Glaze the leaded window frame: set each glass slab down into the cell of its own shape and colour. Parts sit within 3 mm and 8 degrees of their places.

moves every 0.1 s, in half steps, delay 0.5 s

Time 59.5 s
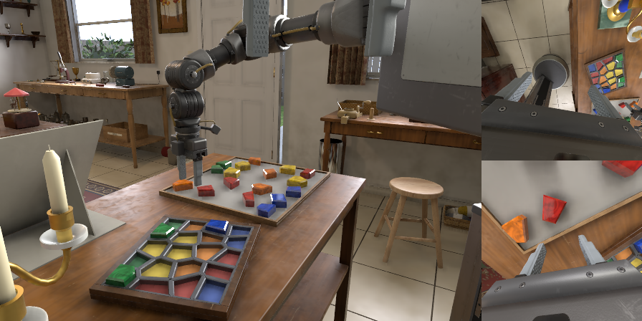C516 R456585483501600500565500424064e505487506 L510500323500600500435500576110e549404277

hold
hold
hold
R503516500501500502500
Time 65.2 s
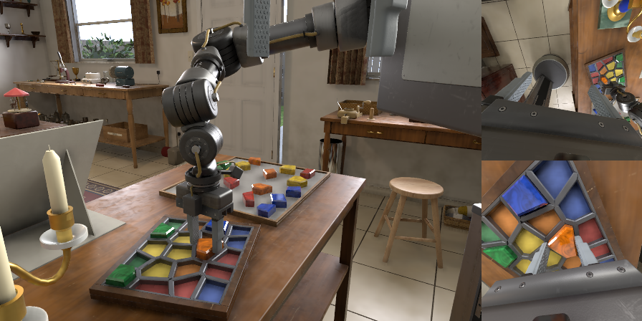C516 R477595406500600499583500444050e482498461 L510500323500600500435500576110e549404277

R500504500500500500510
R500504500500500500508
hold
hold
R500498500
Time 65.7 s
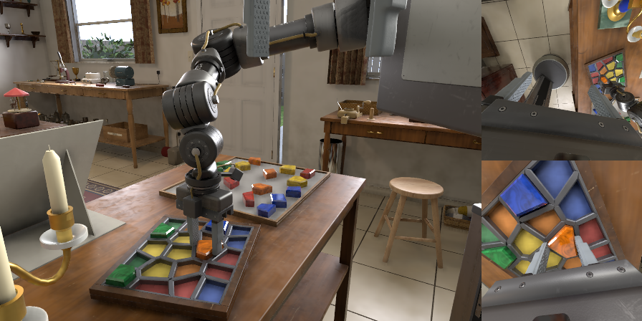C516 R477595406500600499583500444050e481498460 L510500323500600500435500576110e549404277

R500490500502500499500
R500478500
R500466500
R503460503500498500500
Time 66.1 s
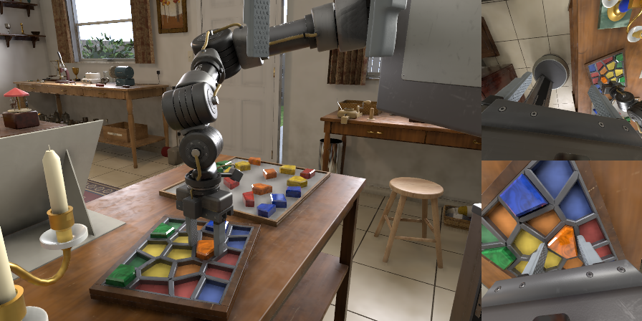C516 R477595406500600500583500444058e481498460 L510500323500600500435500576110e549404277

R509464514500494500500
R519476526500488500500
R533484548500482500500e511480548
R546486566500478500500
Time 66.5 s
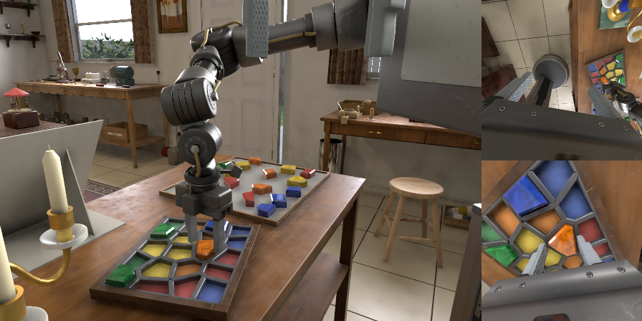C516 R477591406500600500583500444058e481496460 L510500323500600500435500576110e549404277

R558490584500476500500
R564496595500474500500
R568498600502474499500
R568500600502476499500
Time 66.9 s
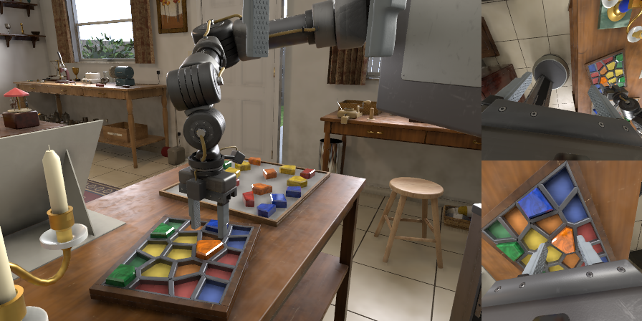C516 R480586410500600500586500449058e481493464 L510500323500600500435500576110e549404277

R568502600500476497500
R569502598499476498500
R566502598500476500500e582494595
R566504598500474500500e593490592
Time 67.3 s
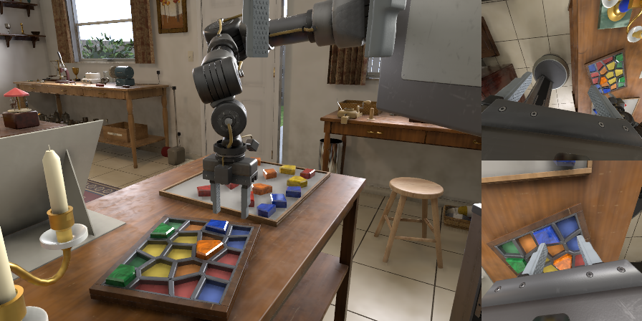C516 R493584429500600500594500467058e489490484 L510500323500600500435500576110e549404277

R565506594500474500500
R562506589500476500500
R552506574502480499500
R537504555502484499500
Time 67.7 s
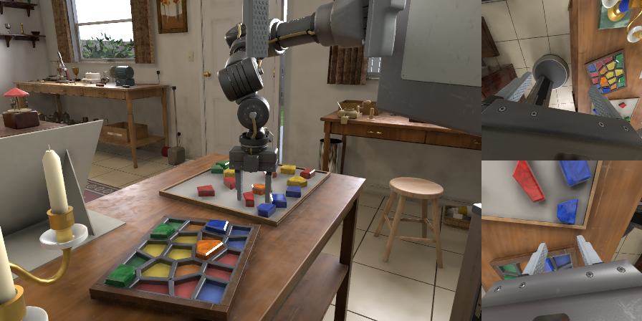C516 R505585447500600500598500481058e500491500 L510500323500600500435500576110e549404277

R521502529500490500500
hold
R500500500
hold
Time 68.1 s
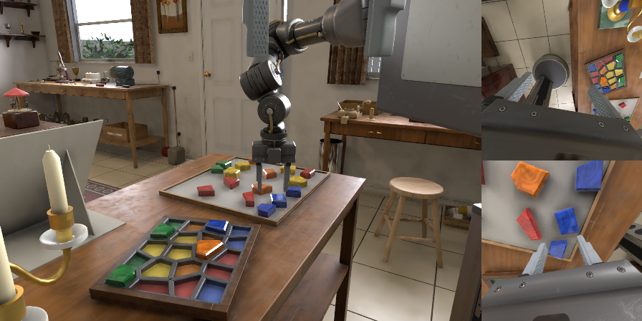C516 R519586467500600500600500500058e525489521 L510500323500600500435500576110e549404277

hold
R497516500500500500494
R496534498
R496540498
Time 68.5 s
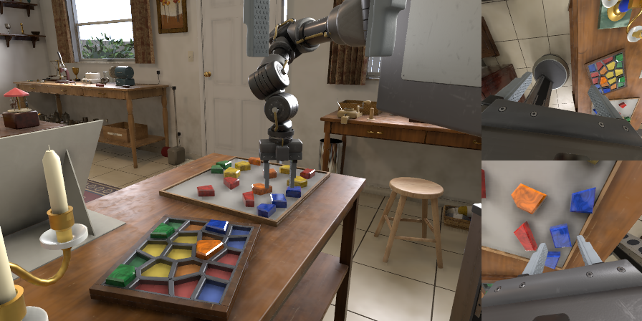C516 R522586471500600500600500505058e531488524 L510500323500600500435500576110e549404277

R499536498
R500526500
R500518500
R500510500
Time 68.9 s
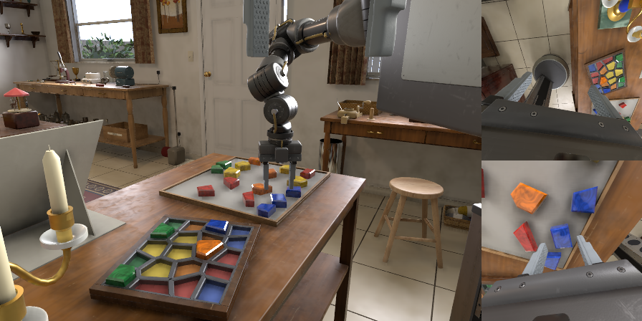C516 R521589471500600500600500505052e530489524 L510500323500600500435500576110e549404277

hold
hold
hold
R500498500500498500460
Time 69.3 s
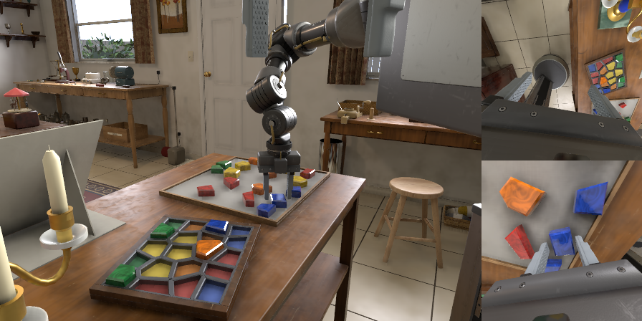C516 R521595471500600500600500505052e528492523 L510500323500600500435500576110e549404277

R500498500500498500460
R500500500500500500460
R500500500500500500460
R500500500501500502490
R500500500501500502490
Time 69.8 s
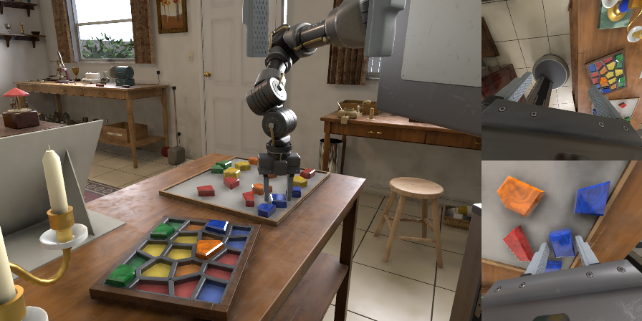C516 R521596471500600500600500505052e528492522 L510500323500600500435500576110e549404277

R500494500500500500490
R500484500
R500468500
R502456499
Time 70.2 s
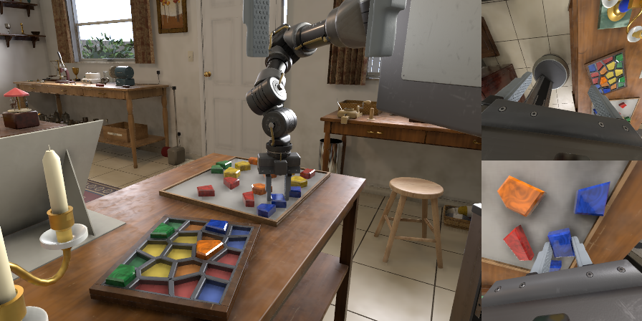C516 R521596471500600500600500505039e528492522 L510500323500600500435500576110e549404277

R498454491500492500500
R492464478500474500500
R484472461500452500500
R476476442500434500500e423498452
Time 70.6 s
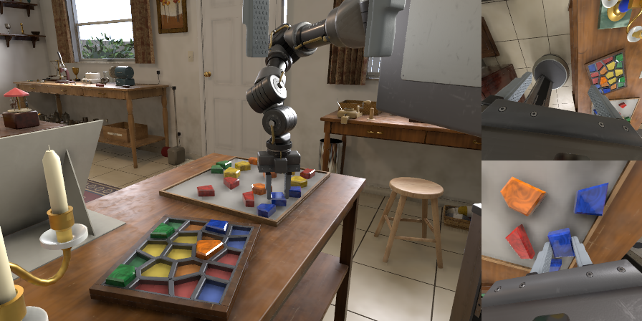C516 R521594471500600500600500505039e529492523 L510500323500600500435500576110e549404277

R467478421500424500500
R464484408500420500500
R462492399500420500500
R463496397500420500500e395502387
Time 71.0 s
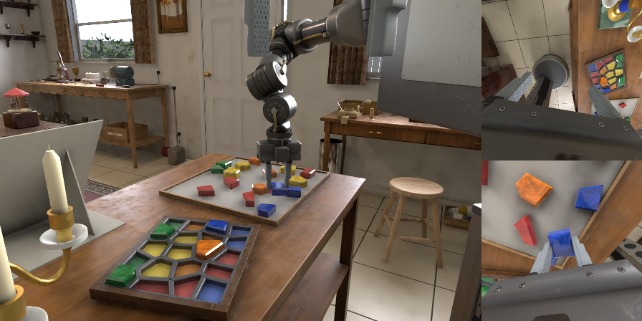C516 R520586468500600500599500517039e528489523 L510500323500600500435500576110e549404277

R461498398500420500500e403486380
R461498398500420500500e418486383
R461500398498420501500e438496388
R461500398498422501500
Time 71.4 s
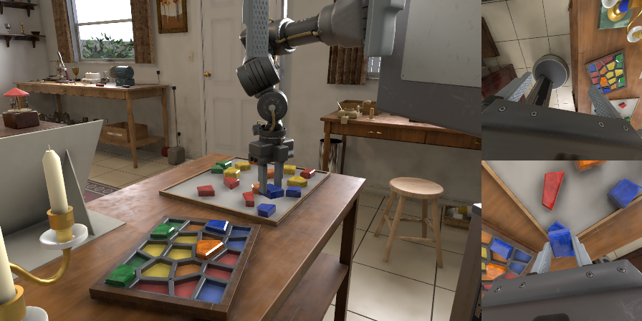C516 R514582452500600500576500565039e510489510 L510500323500600500435500576110e549404277

R461500398498420501500
R461500401500420500500
R462502399500420500500
R462504399498420501500e479498404
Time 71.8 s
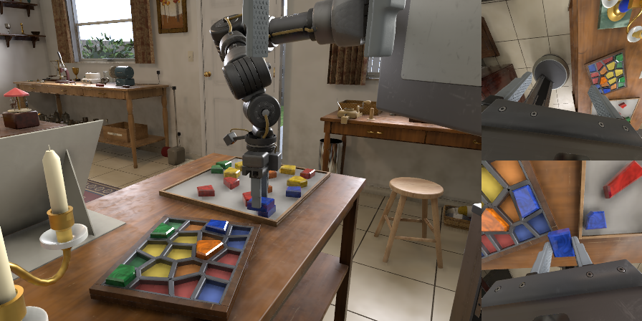C516 R505582429500600500523500597039e488488481 L510500323500600500435500576110e549404277

R462506399498420501500e483492403
R459506399498420501500
R461508401500420500500
R463512404500420500500
